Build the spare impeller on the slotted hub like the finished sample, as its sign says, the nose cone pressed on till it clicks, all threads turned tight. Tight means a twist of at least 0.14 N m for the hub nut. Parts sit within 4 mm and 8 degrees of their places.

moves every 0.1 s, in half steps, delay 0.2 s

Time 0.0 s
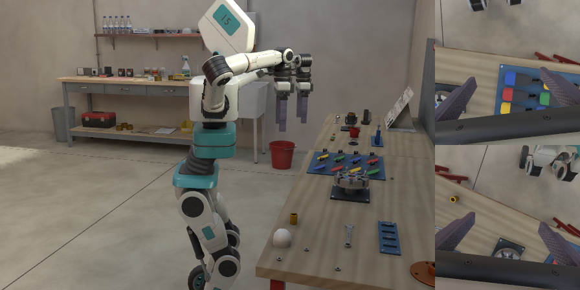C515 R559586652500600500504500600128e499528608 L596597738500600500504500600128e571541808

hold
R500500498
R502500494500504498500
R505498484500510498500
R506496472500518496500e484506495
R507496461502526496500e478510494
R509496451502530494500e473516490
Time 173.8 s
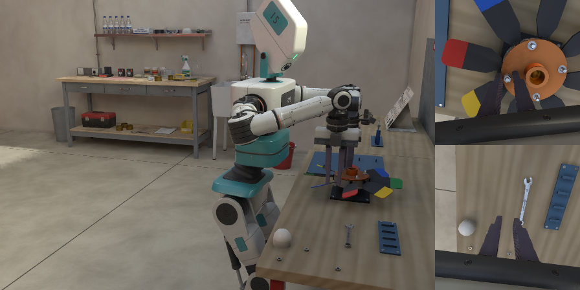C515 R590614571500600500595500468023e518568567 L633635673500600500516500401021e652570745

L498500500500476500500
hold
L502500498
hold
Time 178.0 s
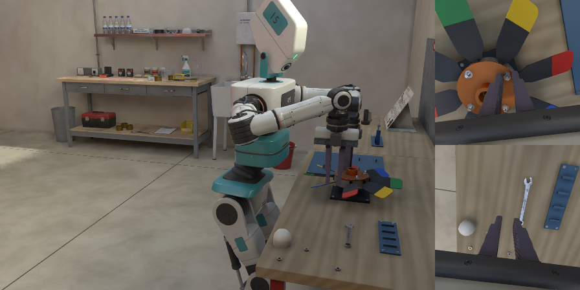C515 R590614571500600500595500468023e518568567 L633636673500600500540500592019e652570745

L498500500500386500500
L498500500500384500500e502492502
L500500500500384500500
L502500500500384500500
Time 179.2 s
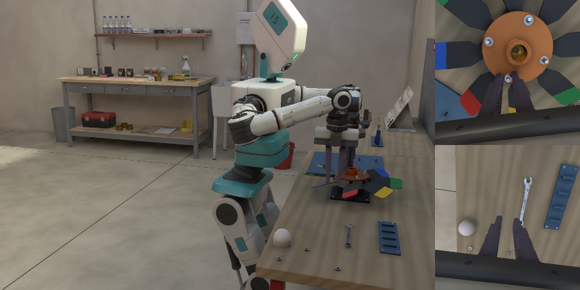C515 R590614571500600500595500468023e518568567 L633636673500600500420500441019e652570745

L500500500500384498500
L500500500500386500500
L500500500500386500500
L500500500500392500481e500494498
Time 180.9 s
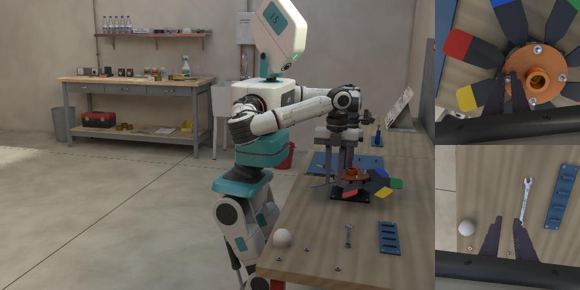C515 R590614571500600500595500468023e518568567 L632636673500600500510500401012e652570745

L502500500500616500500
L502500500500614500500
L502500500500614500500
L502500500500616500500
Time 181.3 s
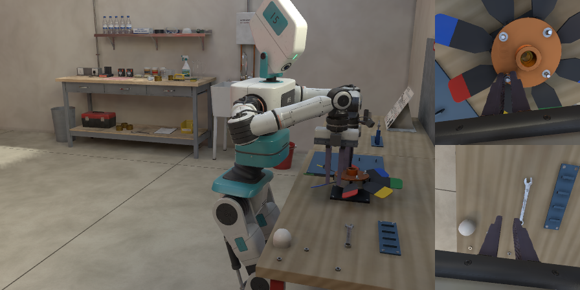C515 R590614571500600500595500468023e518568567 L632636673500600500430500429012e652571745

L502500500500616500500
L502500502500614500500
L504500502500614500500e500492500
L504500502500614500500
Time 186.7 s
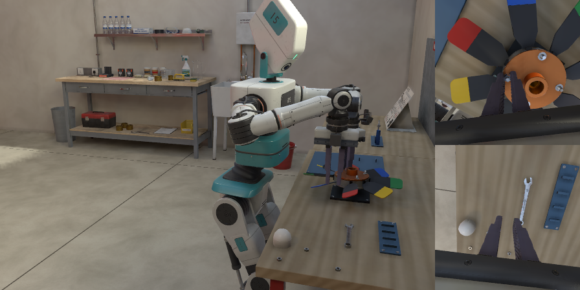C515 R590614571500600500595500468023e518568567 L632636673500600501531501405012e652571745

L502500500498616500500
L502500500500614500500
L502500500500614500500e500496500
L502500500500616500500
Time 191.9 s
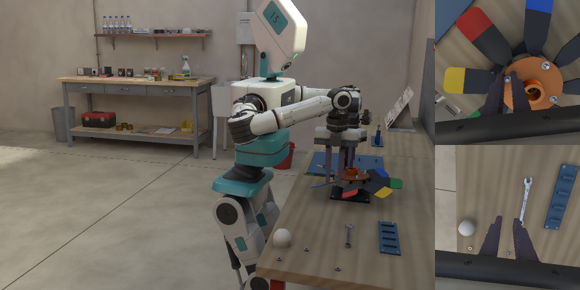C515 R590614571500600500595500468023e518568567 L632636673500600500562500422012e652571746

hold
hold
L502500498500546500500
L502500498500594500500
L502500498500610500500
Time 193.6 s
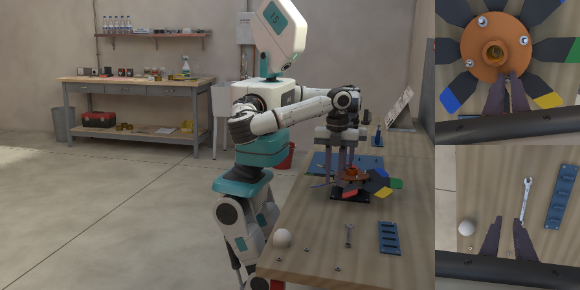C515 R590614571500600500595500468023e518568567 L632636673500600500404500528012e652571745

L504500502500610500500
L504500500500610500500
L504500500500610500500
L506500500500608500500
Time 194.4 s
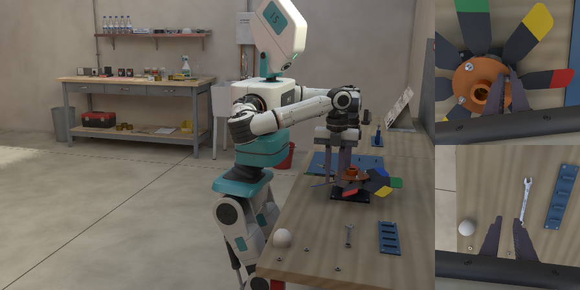C515 R590614571500600500595500468023e518568567 L632636673499600501534500594012e652571745

L504500498500554498500
L504500500500534498500
L502500500500514500500
hold
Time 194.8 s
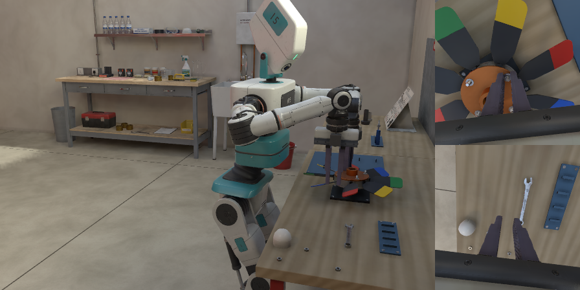C515 R590614571500600500595500468023e518568567 L632636673500600501567500574013e652570745

hold
L502500500500500500510
L502500500500500500509
hold
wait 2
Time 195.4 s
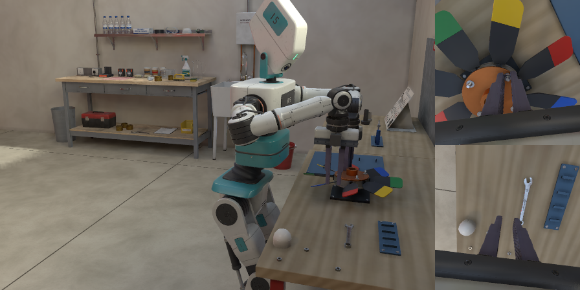C515 R590614571500600500595500468023e518568567 L632636673500600501569500572013e652570745

hold
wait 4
R485518485500500500504 L502468504
R468538468 L507436516500496500500
R453558451 L526436552500486498500
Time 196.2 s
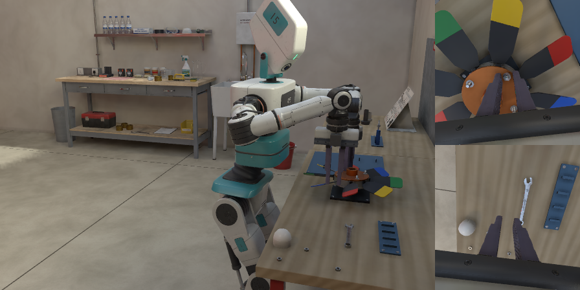C515 R590614571500600500595500468023e518568567 L633636673500600501569500572022e652570745

R444570440 L546454591500476500500
R439576436 L558470610500470500500
R437580436 L558478616500470500500
R442586440 L558482614500470500500
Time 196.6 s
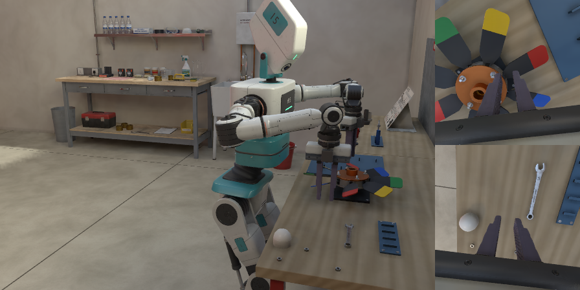C515 R580626561500600500595500468027e507570569 L638624684500600500562500579022e653565757

R450588449 L558484616502470500500e463498609
R468578468 L558486616502468500500e457498599
R485562485 L558484616502468500500e452498590
R496536496 L560484616502470500500e449498580
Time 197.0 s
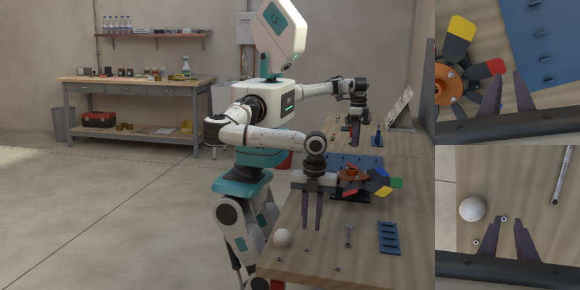C515 R568644548500600501595500468027e497570572 L651620709500600499542501591022e647565784

L560484614500470500500
L556484610500470500500
L551486601502474500500
L537490574502480500500
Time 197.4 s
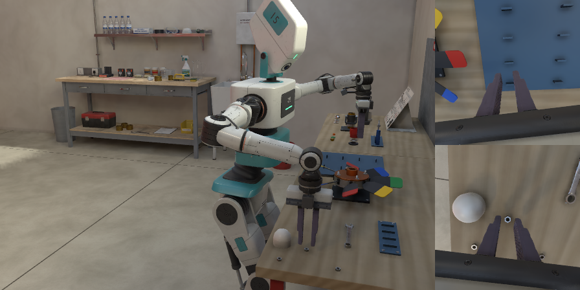C515 R566653546500600500595500468027e497571572 L665616735500600499519501598022e635565803

L523494547502488500500
L511496521502494498500
L504500506
hold
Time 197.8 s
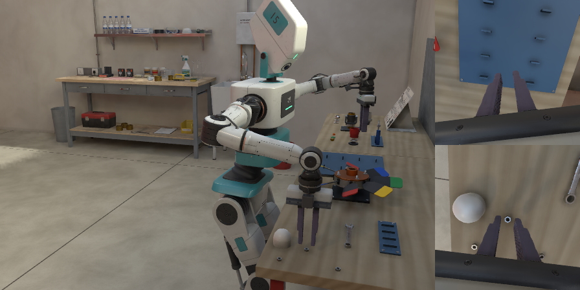C515 R566653546500600500595500468027e497571572 L673614752500600499504501600022e629566810

hold
R502512500500482500500
R502522500500466500500
R500526500500474500500
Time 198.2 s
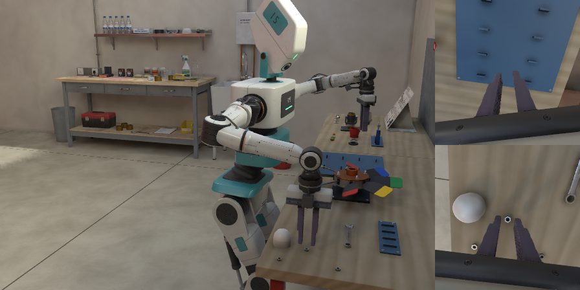C515 R566653546500600500595500468027e497571572 L674614752501600499503501600022e629566810

R500522500500490500474
R500514500
hold
hold
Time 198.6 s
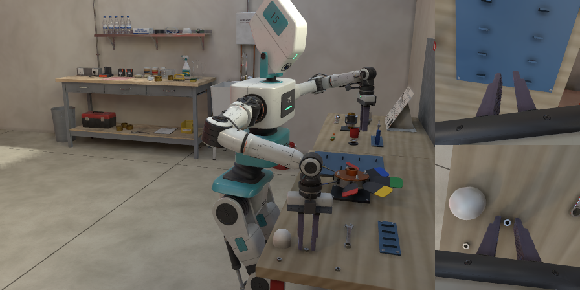C515 R566658546500600500599500485027e498571571 L674614752501600500503500600022e629566810

hold
hold
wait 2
R502468502500498500500
R507436508500494500500
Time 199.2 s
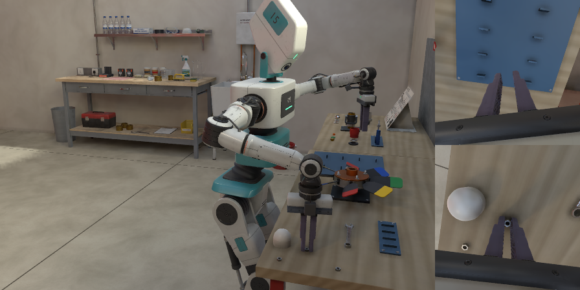C515 R566658546500600500599500485012e498571571 L674614752501600500503500600022e629566810

R520422531500482500500
R536426556500468500500
R551444575500456500500
R558462584502450500500
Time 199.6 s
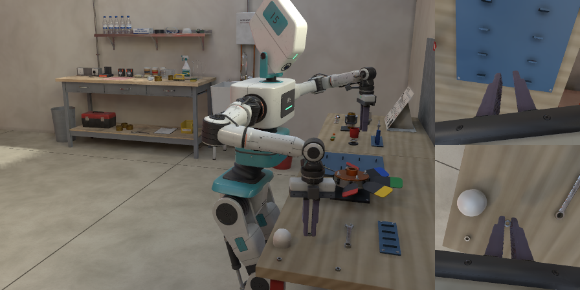C515 R569645551500600500600500495012e497570572 L674614752501600500503500600022e629566810

R560472588502446502500
R560476590502446502500e563504484
R562480590502446500500e567500485
R562480590502446498500 L500500500
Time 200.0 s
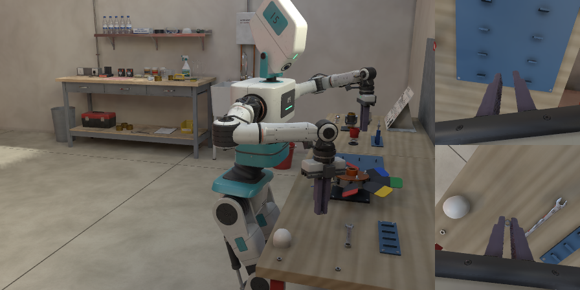C515 R582637569499600500594501533012e505572569 L674614752501600500503500600022e629566810

R560478590500446500500
R560478592500446500500
R562478592502448500500
R562478590502448500500
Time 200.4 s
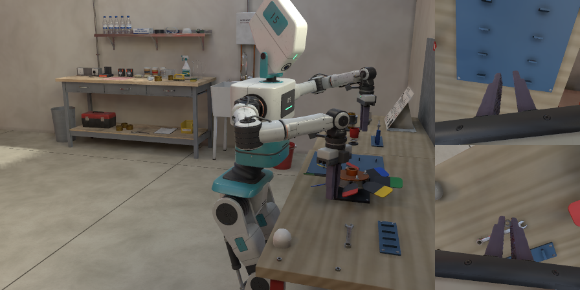C515 R595632589500600499573501568012e522572567 L674614752501600500503500600022e629566810

R562478590502446500500
R560478590502446498500
R560478590500446498500e597486533
R560478590500446500500
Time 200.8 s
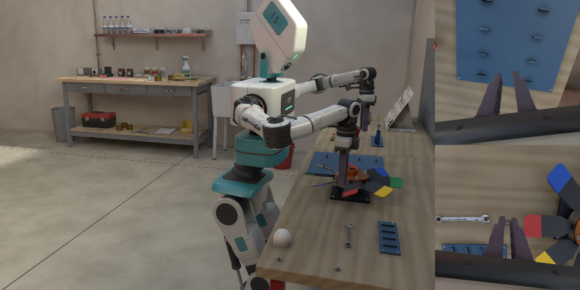C515 R609627609499600500539500592012e544572569 L674614752501600500503500600022e629566810

R562478590502448500500
R562480590502448498500
R560484590502446498500
R558494586500448498500
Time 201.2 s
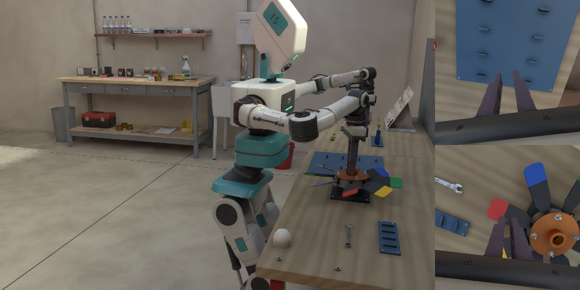C515 R623622629499600500499500600012e566570578 L674614752501600500503500600022e629566810

R542516563500464498500
R524534534502480498500
R509528513502490498500
R502510502
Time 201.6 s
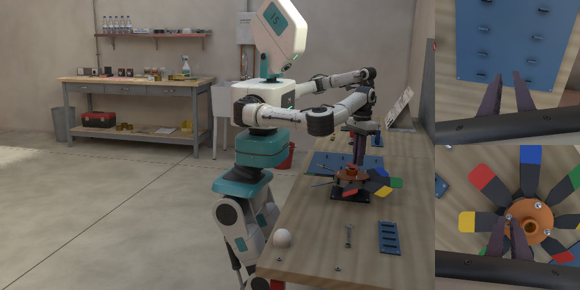C515 R634623645499600499467500594012e582569592 L674614752501600500503500600022e629566810

hold
hold
R500514498
R498528498500498500500
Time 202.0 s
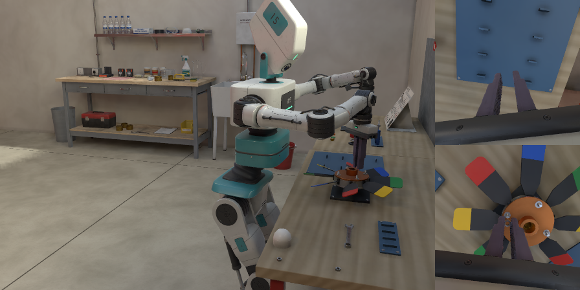C515 R634625646500600500464500593012e583570593 L674614752501600500503500600022e629566810

R498532498
R500528498
R500516500
hold
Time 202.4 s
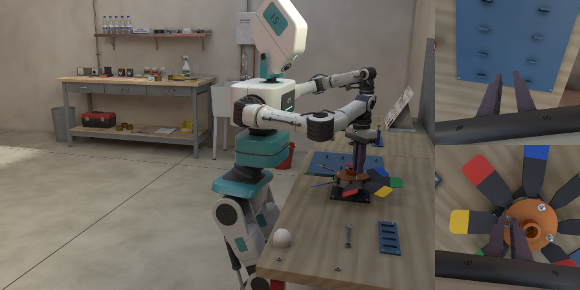C515 R634631645500600500464500593012e582573592 L674614752501600500503500600022e629566810

hold
hold
R500504500
R500510500
R500512500
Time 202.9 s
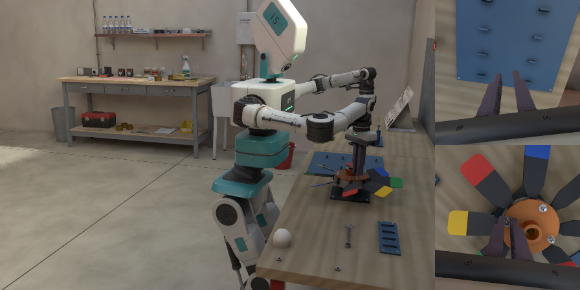C515 R634632645500600500464500593012e582574592 L674614752501600500503500600022e629566810

R500512500
R500512500
R500510498
hold
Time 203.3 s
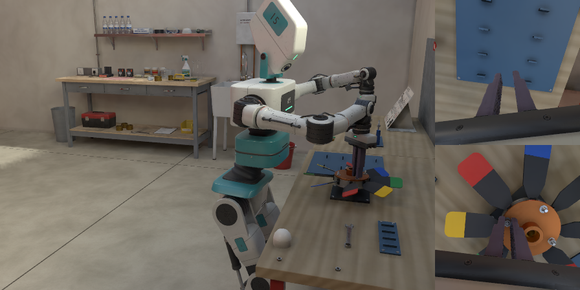C515 R634635646500600500464499593012e582575592 L674614752501600500503500600022e629566810

R500500500
hold
hold
hold
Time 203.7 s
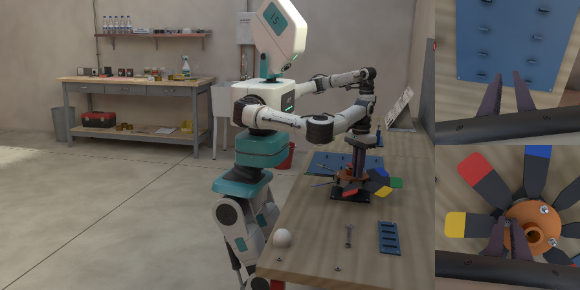C515 R634635646500600500464500593012e582575592 L674614752501600500503500600022e629566810

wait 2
R500500498500548500500
R500500498500598500500
R500500498500616502500
R500500498500616502500
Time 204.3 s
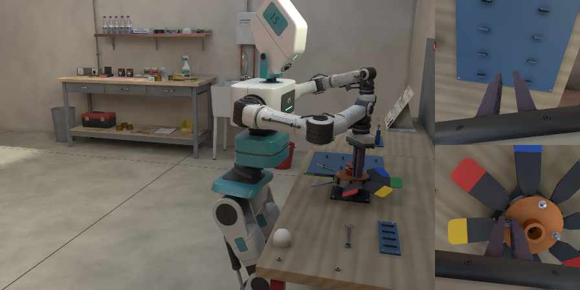C515 R634635646500600500488500599012e582575592 L674614752501600500503500600022e629566810

R500500498498616500500
R500500498498618500500
R500500498498618500500
R500500498498616502500
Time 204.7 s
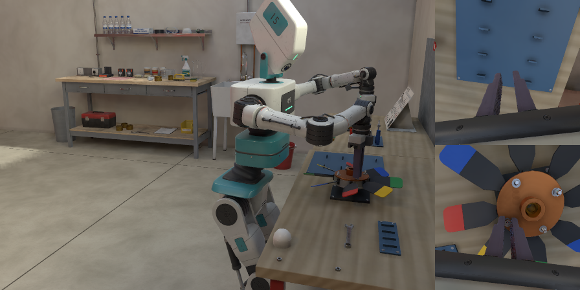C515 R634635646500600500569500573012e582576592 L674614752501600500503500600022e629566810

R500500498500616502500
R500500496500616500500
R500500496498616500500
R500500496498618500500
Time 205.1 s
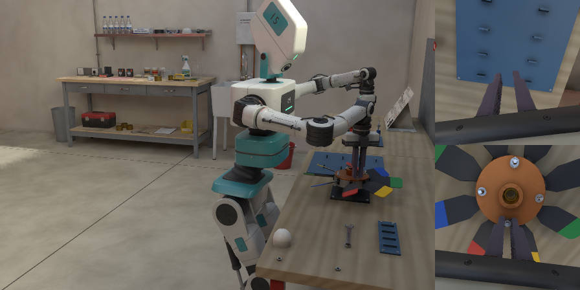C515 R634635646500600501600500493012e582577592 L674614752501600500503500600022e629566810

R500502498498618500500
R498502498498616502500
R498502498500616502500
R498502498500616500500
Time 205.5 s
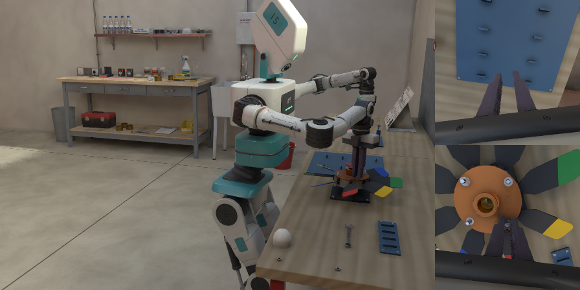C515 R634635646500600500557500418012e582579593 L674614752501600500503500600022e629566810

R498502498498616500500
R498502498498618502500
R498502498500618502500
R498502498500616502500e500490498
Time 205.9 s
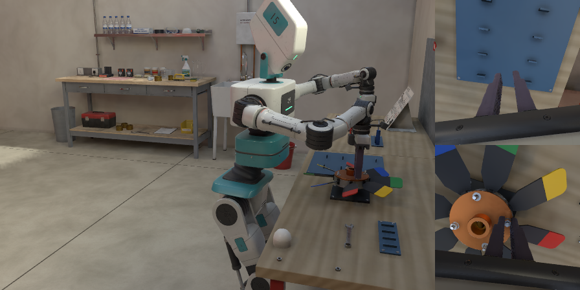C515 R634635646500600500473500404012e582580593 L674614752501600500503500600022e629566810

R498502498498616502500
R498502500498616502500
R498502500498616502500
R500502500500608500510
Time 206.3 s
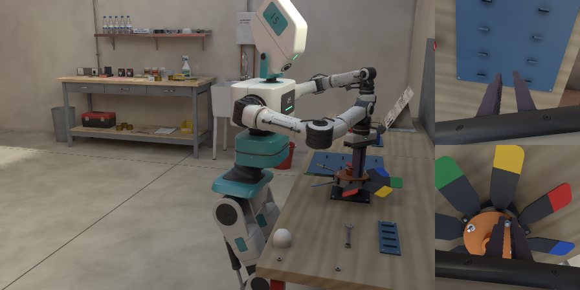C515 R634635646500600500409500460012e582579593 L674614752501600500503500600022e629566810

R500502500500568500507
R500500500500524502500
hold
R500500500500500500500
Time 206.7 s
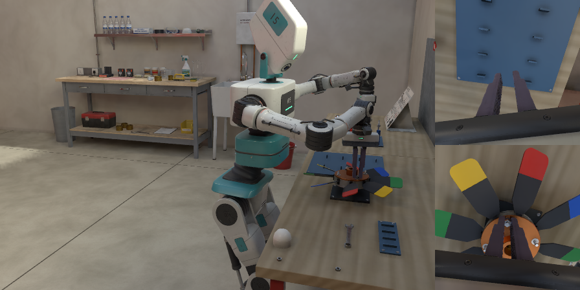C515 R634635646500600500402500521013e582581593 L674614752501600500503500600022e629566810

hold
R500500500500492500500
R500500500500450500500
R500500500500408500500
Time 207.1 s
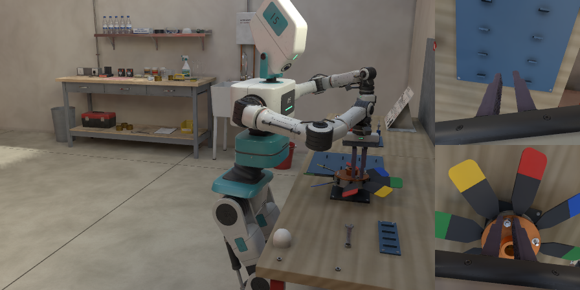C515 R634635646500600500402500521019e582581593 L674614752501600500503500600022e629566810

R500500500500390500500
R500500500500386500500
R502500500502384500500
R502498500502384500500
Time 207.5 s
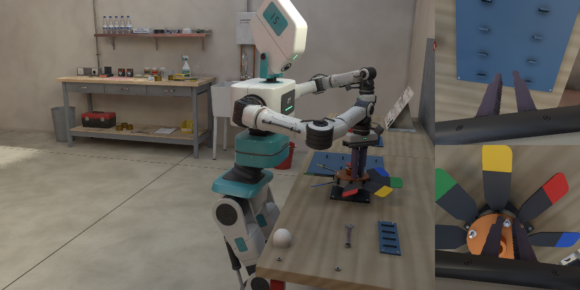C515 R634635646500600500410499455019e582580593 L674614752501600500503500600022e629566810

R500498500502386498500
R498500500500386498500
R498502500500384500500
R500500500500384500500
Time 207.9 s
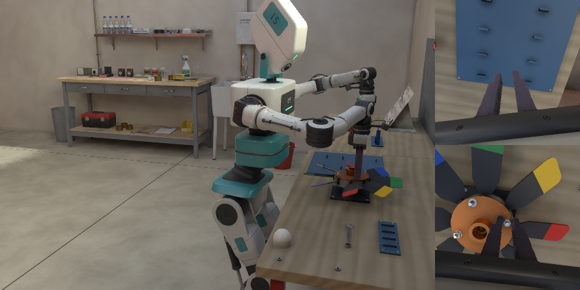C515 R634635646500600500477500403019e582578592 L674614752501600500503500600022e629566810

R502500500500386500500
R502500500500386500500
R500500500502384500500
R500500500502384500500
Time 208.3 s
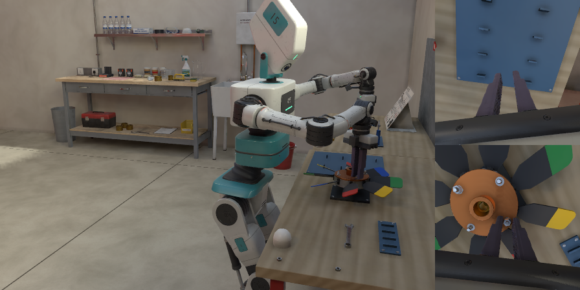C515 R634635645500600500559500420019e582577592 L674614752501600500503500600022e629566810

R500500500500386500500
R500500500500386500500
R500500500500384500500
R500500500500384500500
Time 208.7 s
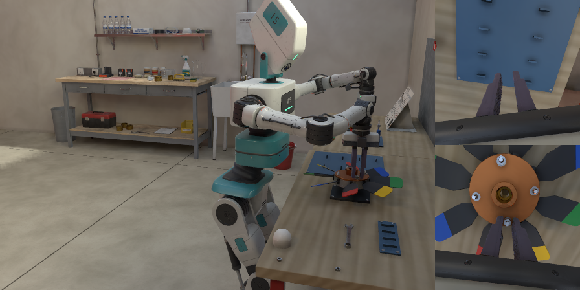C515 R634635645500600500600500494019e582576592 L674614752501600500503500600022e629566810

R500500502500386500500
R500500502500386500500
R500500500500384500500
R500500498500384500500
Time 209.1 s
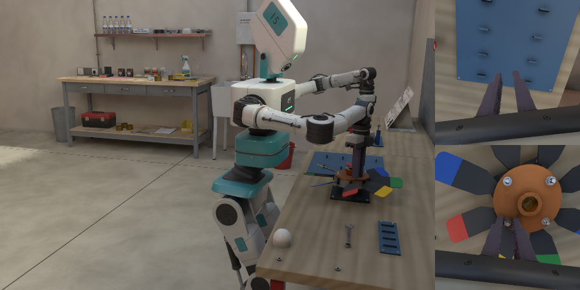C515 R634635646500600500569500573019e582575592 L674614752501600500503500600022e629566810

R500500498500386500500
R500500500500394500481
R500500500500434500500
R500500500500476500500
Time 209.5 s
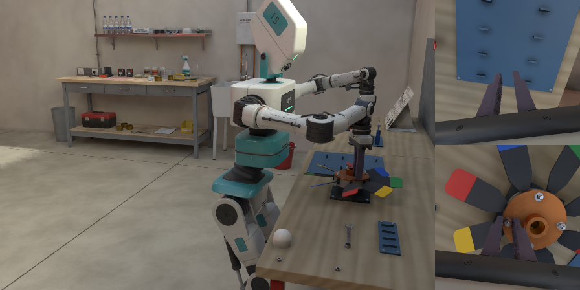C515 R634635645500600500489500599019e582574592 L674614752501600500503500600022e629566810

hold
hold
hold
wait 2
R500500498500548500500
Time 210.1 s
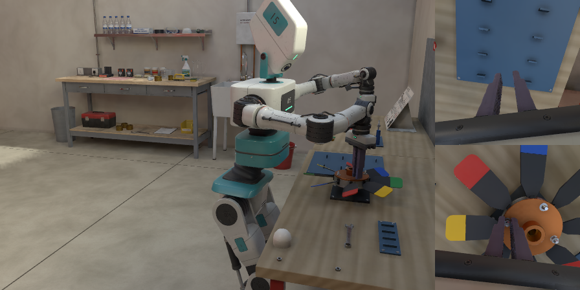C515 R634635646500600500470500595012e582574592 L674614752501600500503500600022e629566810

R500500498500598500500
R500500498500614500500
R500500498500616502500
R500500498500616502500
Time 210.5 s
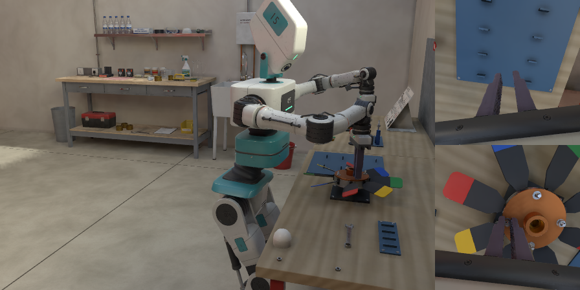C515 R634635646500600500516500599012e582575592 L674614752501600500503500600022e629566810

R500500498498616500500
R500500498498616500500
R500500498498616500500
R500500498498616500500
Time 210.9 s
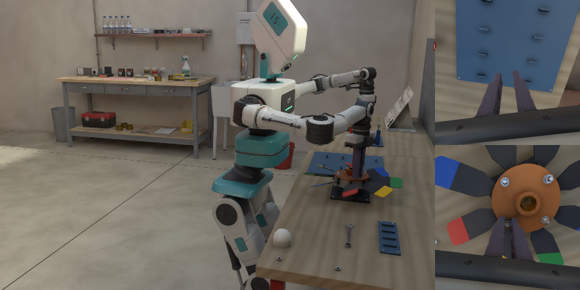C515 R634635646500600500586500552012e582575592 L674614752501600500503500600022e629566810

R500500498500616502500
R500500498500616500500
R500500498498616500500
R500500498498616502500
